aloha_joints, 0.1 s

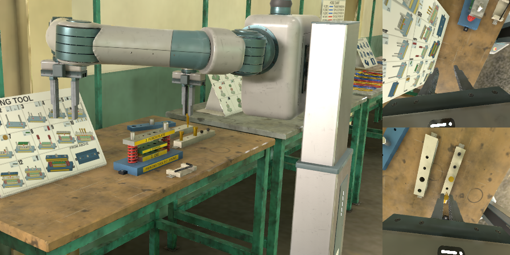R joints 76 58 -81 120 -98 91 -30, 512 -305 134, 0 0 -100, -100 -3 0, 14. L joints 96 51 -92 100 94 -92 -25, 614 322 230, 0 0 -100, -96 -28 0, 49. Torso joints 736. Base. Camera -402 1490 579, 43 -87 -24, -89 -45 3
[1.668, 0.893, -1.605, 1.743, 1.633, -1.602, -0.432, 0.38, 1.322, 1.011, -1.413, 2.095, -1.714, 1.584, -0.528, 0.11, 0.736, 0.000, 0.000, 0.000]

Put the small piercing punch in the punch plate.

[1.665, 0.893, -1.606, 1.742, 1.631, -1.600, -0.434, 0.38, 1.428, 0.902, -1.386, 2.079, -1.615, 1.672, -0.468, 0.00, 0.737, 0.000, 0.000, 0.000]
